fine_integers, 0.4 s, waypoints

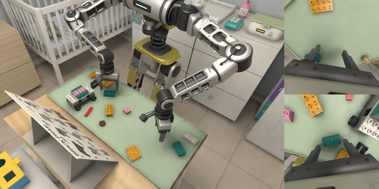R 351 11 53, 0 0 -100, 65 -76 0, 76. L 368 388 65, 0 -1 -100, -60 -80 0, 72. Base. Camera 789 657 787, -52 -48 -71, -71 71 4
35107,1148,5260,-29463,-10890,-21,7551,36794,38818,6543,29748,-9918,37,7151,0,0,0

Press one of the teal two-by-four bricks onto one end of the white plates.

35088,1149,5258,-29469,-10894,-22,7551,34164,48904,5233,30613,-7057,-36,7151,-4,7,1
